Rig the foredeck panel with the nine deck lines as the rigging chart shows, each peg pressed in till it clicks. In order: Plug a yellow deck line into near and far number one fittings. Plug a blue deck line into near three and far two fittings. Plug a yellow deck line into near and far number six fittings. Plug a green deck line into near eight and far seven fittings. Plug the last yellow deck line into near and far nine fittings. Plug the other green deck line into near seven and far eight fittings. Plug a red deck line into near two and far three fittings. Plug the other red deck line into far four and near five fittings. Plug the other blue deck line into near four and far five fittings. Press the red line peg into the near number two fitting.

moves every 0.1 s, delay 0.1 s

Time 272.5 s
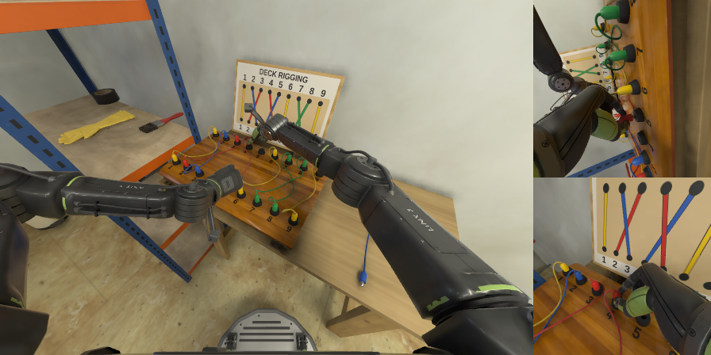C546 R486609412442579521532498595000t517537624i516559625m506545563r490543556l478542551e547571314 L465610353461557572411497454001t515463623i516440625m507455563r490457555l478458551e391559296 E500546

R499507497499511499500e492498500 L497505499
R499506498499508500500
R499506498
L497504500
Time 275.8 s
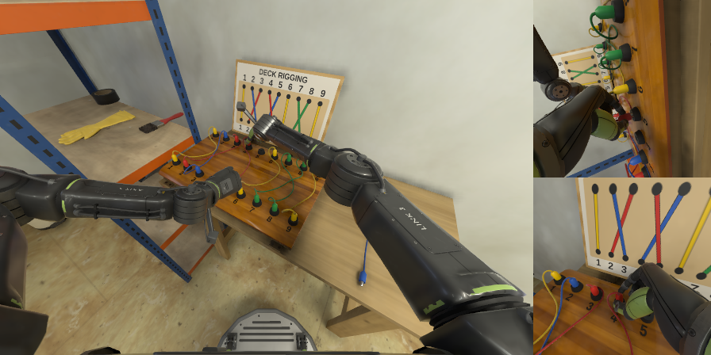C546 R485608413446579529546499589005t515532624i515561625m507543574r490540566l479539560e542569314 L464612353461557573411497455000t513460622i515437625m507455563r490457555l478458551e390560296 E500546

Rt501512496i502487495m500501499r500500499l500501499
Rt503526490i505474488m500500497r500500497l501500497
Rt505536483i507466481l501501497
Rm500500497r500500497
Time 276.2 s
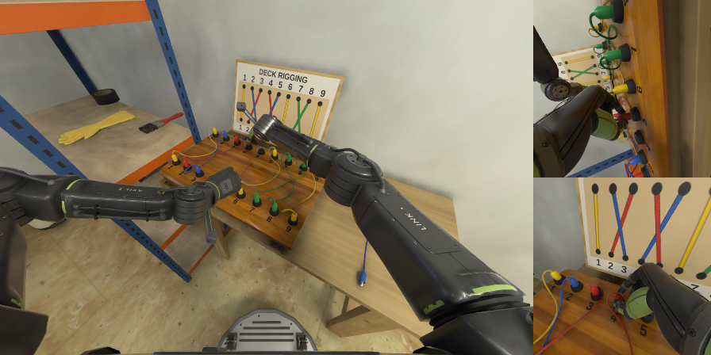C546 R485609413446579529546499589002t515534623i516558624m507543572r490540564l479539558e542569314 L464612353461557573411497455000t512459622i515436625m507455563r490457555l478458551e390560295 E500546

Rm500500497r500500497l501500497
Rm500500497l500500498
R500500499m500500497r500500497l500500498 L492511498
R500502499501500500500t505534483m500500497r500500497l500500498 L492511498496498502500
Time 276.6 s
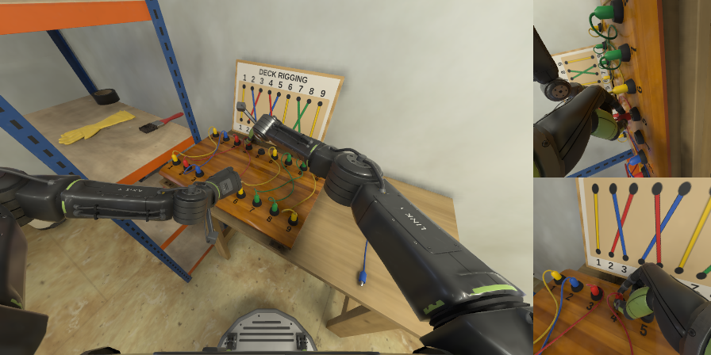C546 R484609413446579529546499589001t515534623i516558624m507544569r490540561l479540555e542569314 L464612353461557573411497455000t512459622i515436625m507455563r490457555l478458551e390560296 E500546

R500504499 L492511497
R500505499501500500500m500500497r500501498l500501498
R500507499 L492509499
R500508499500502499500
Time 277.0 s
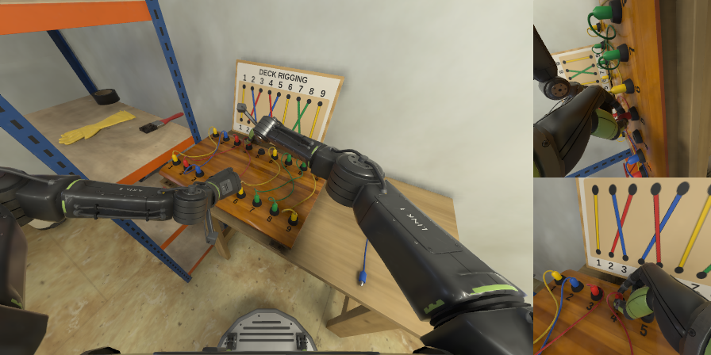C546 R485609413446578530546498589001t515535623i516558624m507544565r490540558l479540552e543570314 L464613352460557572411496454000t514459622i515435625m507455563r490457555l478458551e390560296 E500546

R499509499499504499500m500501498r500501499l500501499 L492510499
R499509499499505499500
R499509499499504499500
Ri507467481r499501499
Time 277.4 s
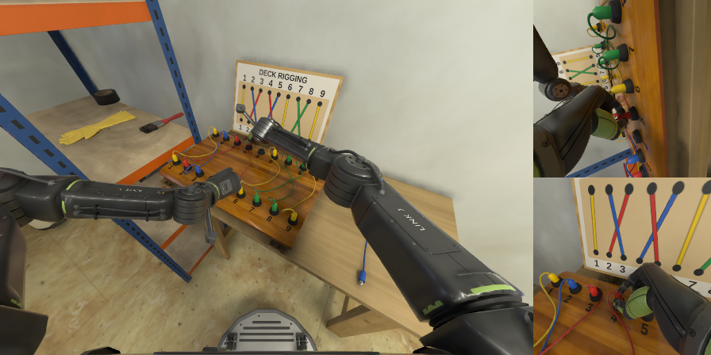C546 R485609413447578533550497587002t517535623i516559624m507545563r490541557l478541551e542570314 L463613353460557572411496454000t514458622i515435626m507455563r490457555l478458551e389560296 E500546

hold
hold
R497509498502501497500 L495507499
R496510496505501495500 L497504499
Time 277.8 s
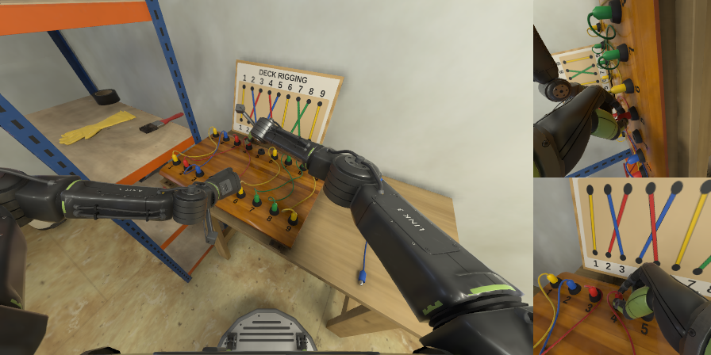C546 R485609414448579534551497586002t517535623i516558624m507545563r490542556l478541551e542570314 L463613353460557572411496454000t514458622i515435626m507455563r490457555l478458551e389560296 E500546

R497510496504502496500 L499502499
R497510497502504497500 L500499498
R497512497500506498500
R498514497499508499500t501533483r500501499
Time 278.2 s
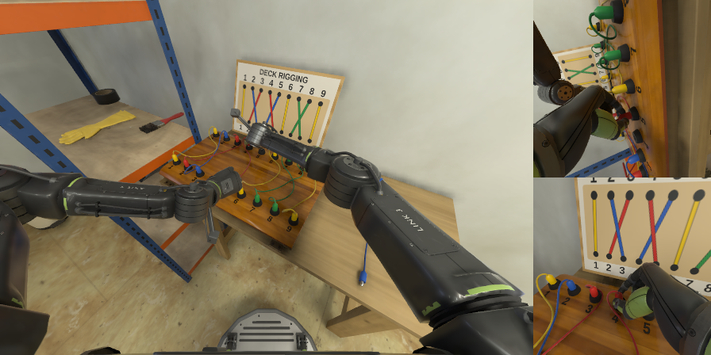C546 R484610413454579541554488583002t518535623i516559624m507545563r490542556l478541551e542570314 L464612352460558570412495454000t516458622i515436626m507455563r490457555l478458551e391559296 E500546

R499515496499509499500t502533483 L499500499
R499515496499509499500 Le500496501
R499515497498506500500
hold
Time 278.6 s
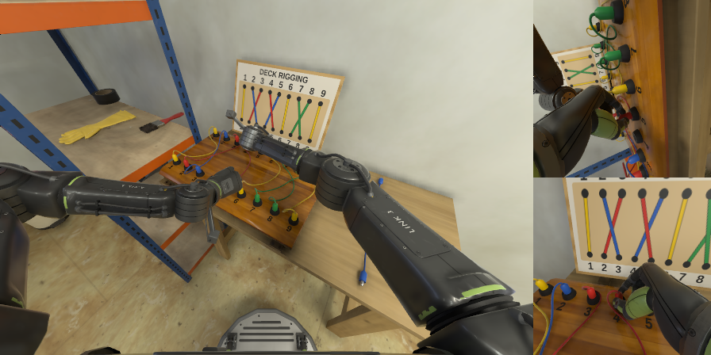C546 R484610413460579547564487576001t518536623i516559624m507545563r490543556l478541551e537571313 L464612352459558570412494454000t516458622i516436626m507455563r490457555l478458551e391558297 E500546

hold
R499510498
R500509498
hold
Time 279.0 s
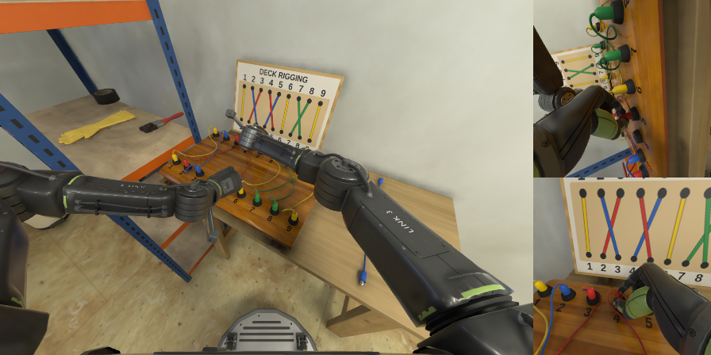C546 R485610413460579547564488576001t518535623i516559624m507545563r490543556l478541551e537571313 L464612352459558570412494454000t516458622i516436626m507455563r490457555l478458551e391558297 E500546

hold
R499510497
Rt501526489i505473488 Lt504472485
R500505498t500509497i501490497 L500500499t502481491i505531487m500500502r500501502l500501501
R500500499t500499500i500501500 L501499498t500500499i501512496m500501507r500502506l501501503
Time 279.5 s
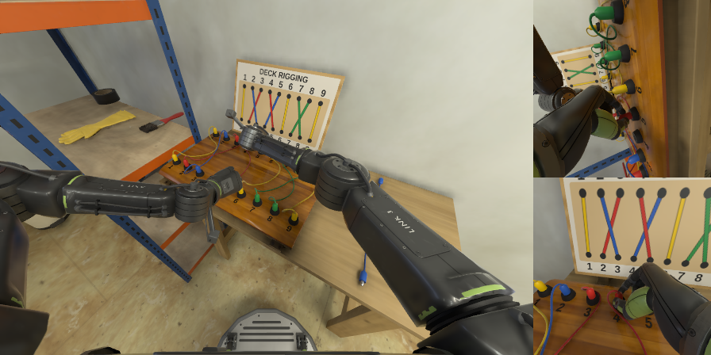C546 R485610413460579547564488576001t518535623i516559625m507545563r490543556l478541551e537571313 L464612352459558570412494454000t516458622i516436626m507455563r490457555l478458551e391558297 E500546

R500499499t500497500i500503500 Lt499514502i499497500m499500507r500501506l501502507
R500498498t500496500i500505500 L500497498t499516502i500495500m499501505r500502508l500501505
R501492497500499499500t499493500i500507500m500499505r500498504l500499502e502493501 L500492496t499516502i500495500m500500502r500501505l500501503
R503484496501499498500t498493501i499505500m500499504r500499504l501498505 L502487495499500500500t500506501i500497500m500500502r500501503l500500502
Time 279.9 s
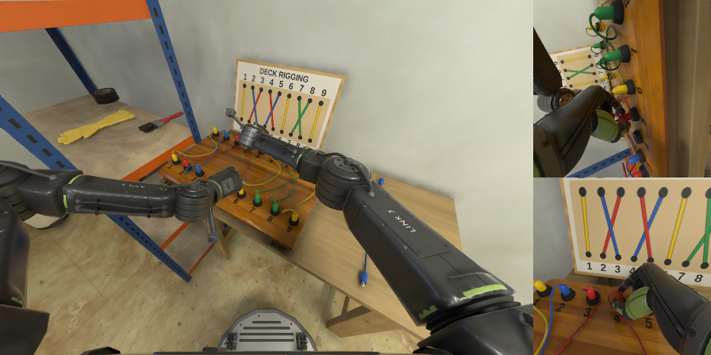C547 R485610412460579545564489576007t518532623i516563625m507545563r490543556l478541551e538570312 L465612351459559570412494453010t515469624i515433626m506456570r490459563l479461556e392558296 E500546

R507474495501498498500t498496501m499500507r500498507l500499504 L505480493497501500500i500499500m500500502r500500501
R509469493500496497500m499500506 L507474491496501500500t500498500i500501500m500500502r500500501l500500502
R513466491500493495500m500500503r500500504l500500502 L510472488494502499500m500500502
R516470490500489495500m500500502r500500502 L514475486492502499500m500500502
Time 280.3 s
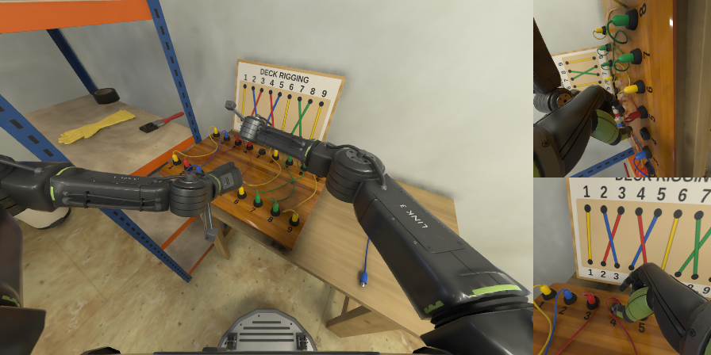C547 R487601410461581545561486578015t516526624i515568625m506544570r490540563l478540556e544565314 L466605349460561568411492455017t515475625i515431626m506456572r490460566l478461558e392553296 E500546

R521479490499486494500m500500502r500500502e537487502 L518481485491503499500m500500502
R524488490497484494500r500500502l501500502e537489500 L522488485491503499500
R526493489497483494500m500500502e538493498 L523492484490503499500e514484509
R527496489497483494500m500500502r500500501 L523495484489503499500
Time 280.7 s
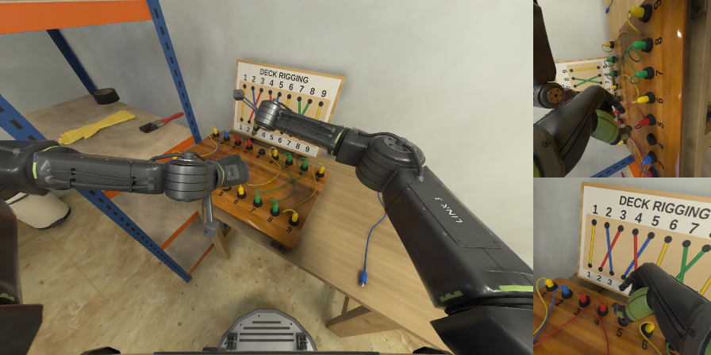C547 R495592406461585535544483588015t516526624i515568625m506543572r490540565l478540557e560559315 L473597342464570561409488460016t515475624i515432626m506456574r490460566l478461559e395546298 E500546

R527496489497482494500l500499501 L524495484489503499500
R527497489497482494500 L524496483489504499500
R527497489497482493500 L524496484490504499500
R526497489497482493500 L523496484490503498500
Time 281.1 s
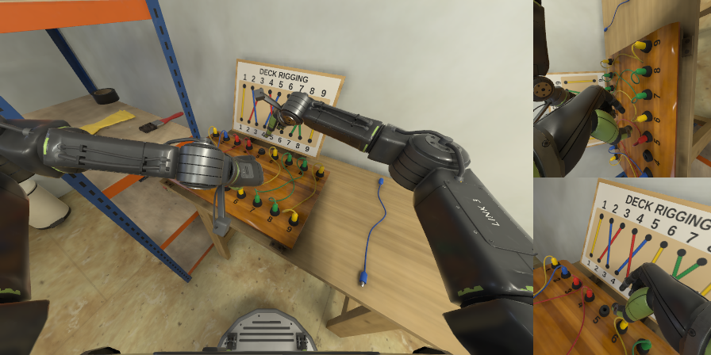C547 R506591400462590521518485597015t516526624i515568625m506543574r490540566l478539559e575558312 L483595335468580551407483467016t515475624i515432626m506456574r490460566l478461559e402540302 E500546

R526497489497482493500 L523496484489503498500
R526498488497481493500 L523496484489503499500
R525498488497481494500 L523496484489503499500
R525498489497482494500 L523496484490504499500
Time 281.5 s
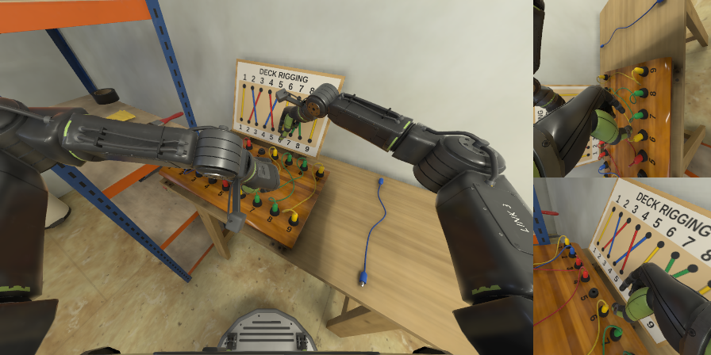C547 R517591395467594507489489599015t516526624i515568625m506543574r490540566l478539559e584557309 L493594328471588539405480474016t515475624i515432626m506456574r490460566l478461559e409538306 E500546

R525498489498483493500 L523497484489504498500
R525499489499483492500 L523498484489504498500e518499507
R525502490502485491500 L522500486488504498500
R525504491505486490500 L521502487487504498500
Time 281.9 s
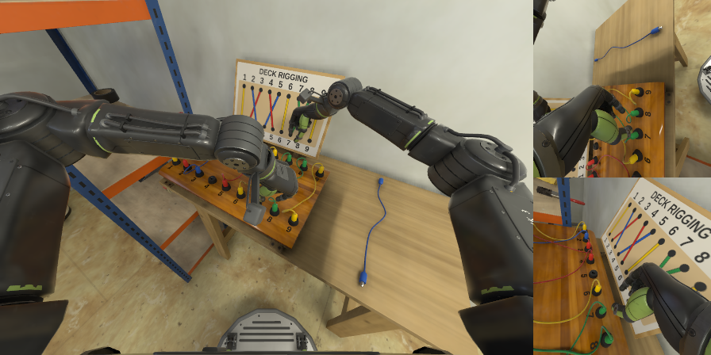C547 R528590390476597497463494593015t516526624i515568625m506543574r490540566l478539559e589557306 L504594321475593525404479483016t515475624i515432626m506456574r490460566l478461559e417538309 E500546

R524507492508488490500e516500492 L520505488485504498500
R523508493511489490500 L519507489485505498500
R523509493513490489500 L519508490485505498500
R523509493513490489500 L519508490484505498500l501500500
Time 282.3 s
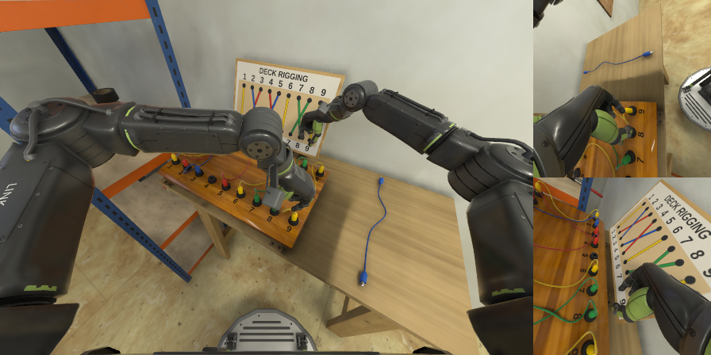C547 R539593387491600505446491584015t516526624i515568625m506543574r490540566l478539559e597557302 L513595315478597506402479495016t515475624i515432626m506456574r490460566l478461559e425542312 E500546

R523510493512490489500 L519508490484505498500
R523510493513490490500 L520508490484505498500
R523510493513490490500 L520509490485505498500
R524510493513490490500 L519509490485505498500e523519504
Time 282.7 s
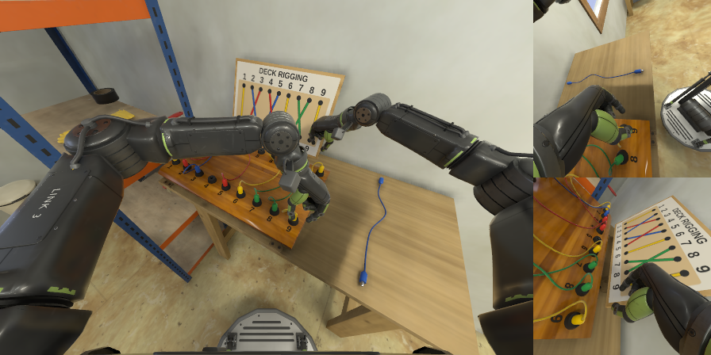C547 R550598385506597524433486573015t516526624i515568625m506543574r490540566l478539559e606560295 L522599310480597484402481507016t515475624i515432626m506456574r490460566l479461559e433551315 E500546

R524510493513490489500 L519509490484505498500
R524511493512490489500 L519509489484505498500
R523511493512490490500 L519510489485505498500
R523512494512490490500 L519511490485505498500
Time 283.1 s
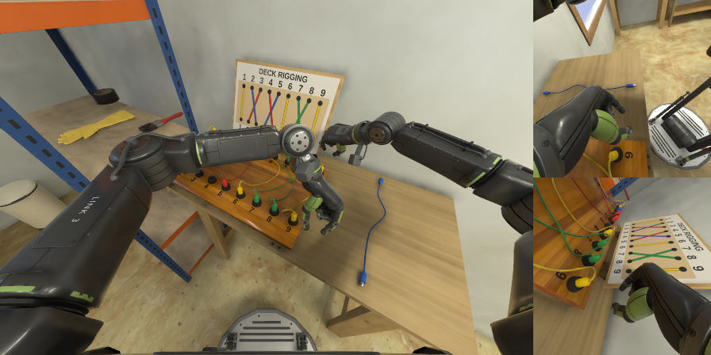C547 R562603384516589543420486559015t516526624i515568625m506543574r490540566l478539559e613563287 L530604305480591463403486519016t515475624i515432626m506456574r490460566l479461559e443561316 E500546

R523517495511490489500 L518515490485505498500
R523522498510489489500 L517521489485505498500
R520526500507490490500 L514525490486504498500
R517526502505491490500e500505499 L511526492489503499500
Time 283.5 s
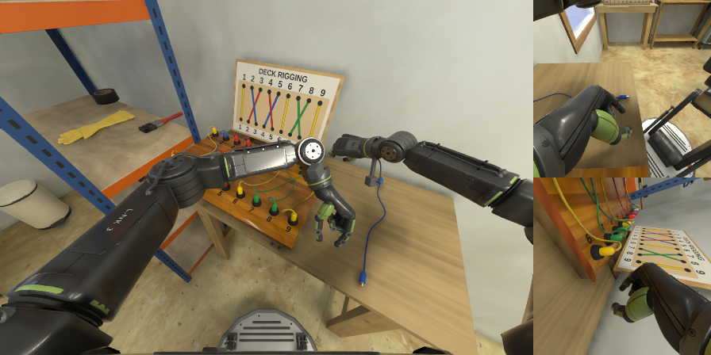C547 R572610383522577560410492544015t516526624i515568625m506543574r490540566l478539559e618566280 L538611301479581445404494529016t515475624i515432626m506456574r490460566l479461559e455572314 E500546

R510521502503493492500 L507521494492502499500
R505513502502495495500 L504514495495502499500
R502507500 L501506496
hold
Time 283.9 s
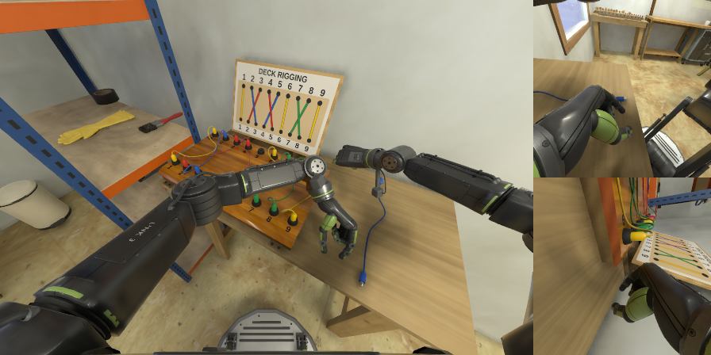C547 R578620384524572566406500534015t516526624i515568625m506543574r490540566l478539559e618568279 L542620298477573435406500533016t515475624i515432626m506456574r490460566l479461559e462581310 E500546

hold
hold
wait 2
R498498499 L498500500
R498497498
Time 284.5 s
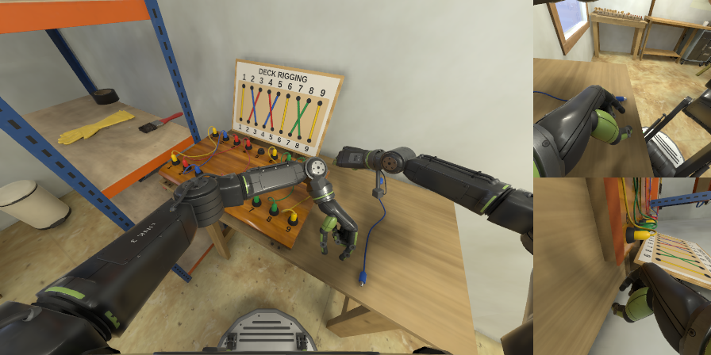C547 R578620384524571566406500533015t516526624i515568625m506543574r490540566l478539559e618568279 L542620298477573435406500533016t515475624i515432626m506456574r490460566l479461559e463581310 E500546

L498499499
hold
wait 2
B500500495
B501499481
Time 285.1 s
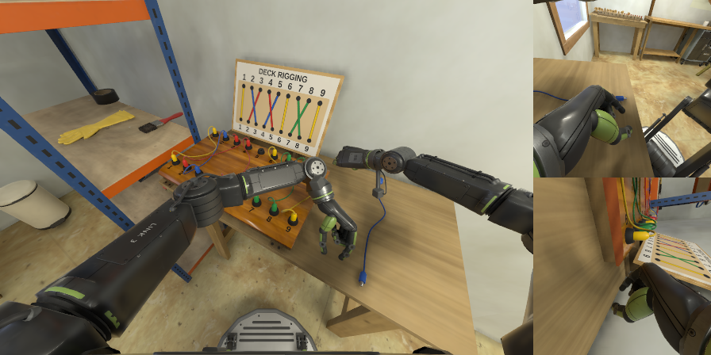C547 R578620384524571566406500533015t516526624i515568625m506543574r490540566l478539559e618568279 L542620298477573435406500533016t515475624i515432626m506456574r490460566l479461559e463581310 E500546

B503497463
B504495448
B504495443
B504495447
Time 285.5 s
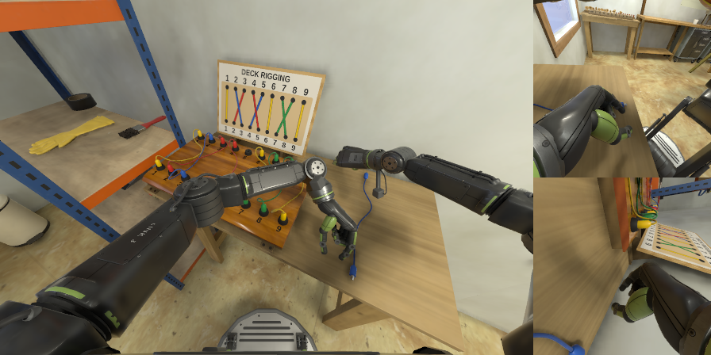C547 R579620384524571566406501533015t516526624i515568625m506543574r490540566l478539559e619568279 L543620298477573435406500533016t515475624i515432626m506456574r490460566l479461559e463581310 E500546

B503497459
B501498478
hold
hold
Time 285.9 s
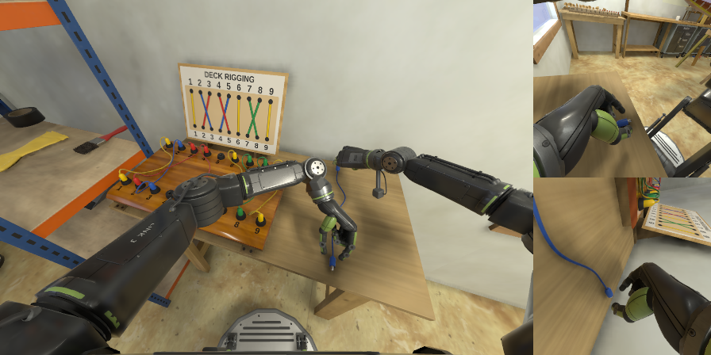C547 R578620384523571566406500533015t516526624i515568625m506543574r490540566l478539559e617568279 L542621298477573435406500533016t515475624i515432626m506456574r490460566l479461559e462581310 E500546

hold
hold
hold
hold
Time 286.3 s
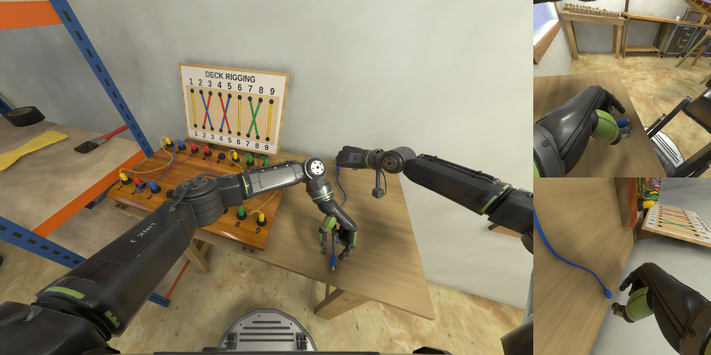C547 R578620384524571566406501533015t516526624i515568625m506543574r490540566l478539559e618568279 L542620298477573435406500533016t515475624i515432626m506456574r490460566l479461559e463581310 E500546

hold
hold
R498499499 L499500499
R498502501 L501503499
R497505502501499500500 L503507498500499500500
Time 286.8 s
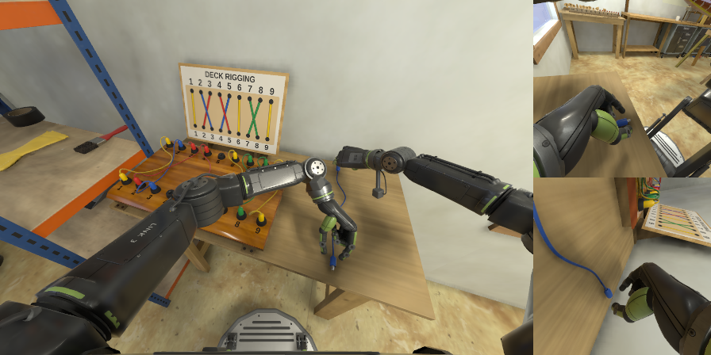C547 R578620384524571566406500533015t516526624i515568625m506543574r490540566l478539559e618568279 L542621298477573435406500533016t515475624i515432626m506456574r490460566l479461559e463581310 E500546

R496509503 L505512498500498500500
R496512504501498500500 L505515498
R497513502 L502515499501499499500
R498512499 L500513499
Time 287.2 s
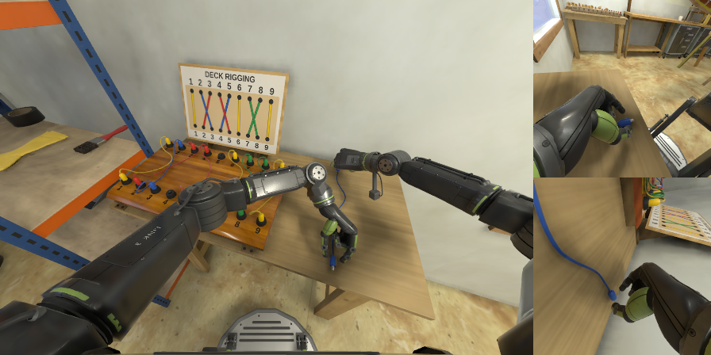C547 R577624386522571567405500532015t516526624i515568625m506543574r490540566l478539559e616571281 L544626298478573435405500531016t515475624i515432626m506456574r490460566l479461559e465584308 E500546

R498508498 L499508499
R498505499 L499505499
hold
hold
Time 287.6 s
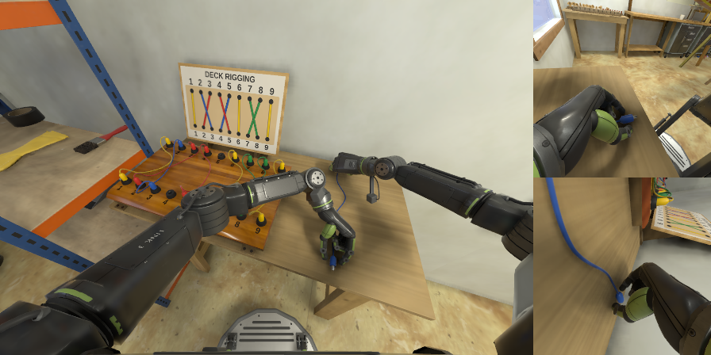C547 R577628387522570567405500531015t515526624i515568625m506543574r490540566l478539559e616573281 L545630298479573435405500531015t516474624i515432626m506456574r490460566l479461559e466586307 E500546

Rt501500500
Lt498500500
Rt501504500i500497500 Lt499495500i500505500
R499499499 L498500499
R498498499499500500500t501504500i500496500 L498499499500500501500t499494500i500506500
